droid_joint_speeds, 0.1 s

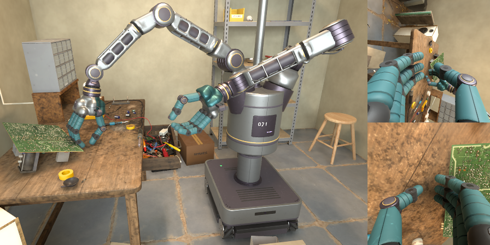R joints 75 35 2 77 -3 35 -17, 292 -1023 797, 14 -21 -97, 54 -80 26, 36, tips 0 -33 231, 37 31 235, 0 31 234, -37 30 235. L joints -12 72 45 111 12 -34 107, 493 -572 953, 29 -87 -40, 12 -38 92, 31, tips 0 31 232, 37 -28 235, 0 -28 235, -37 -28 234. Torso joints 8. Camera 1512 -675 1347, -92 12 -36, 13 99 0

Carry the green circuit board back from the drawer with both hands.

[0.06, -0.11, 0.03, 0.13, 0.03, 0.02, -0.05, 0.78, 0.000, -0.049, 0.004, 0.000, 0.046, 0.000, 0.000, 0.043, -0.001, 0.000, 0.053, -0.004, 0.00, 0.00, 0.00, 0.01, 0.00, 0.00, 0.00, 0.85, 0.000, 0.000, 0.000, 0.000, 0.000, 0.000, 0.000, 0.000, 0.000, 0.000, 0.000, 0.000, 0.000]
